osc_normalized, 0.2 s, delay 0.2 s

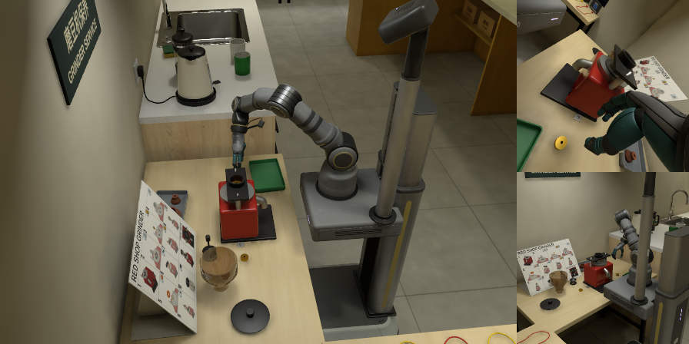R 396 -176 152, 0 1 -100, 31 95 1, 39, tips 13 14 104, 20 66 105, 5 66 105. Base. Camera 433 1270 1252, -6 -78 -62, -100 8 -1

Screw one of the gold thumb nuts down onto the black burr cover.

[-0.001, 0.000, -0.166, 0.000, 0.000, 0.000, -0.04, 0.000, 0.000, 0.000, 0.000, 0.000, 0.000, 0.000, 0.000, 0.000, 0.000, 0.000, 0.000]
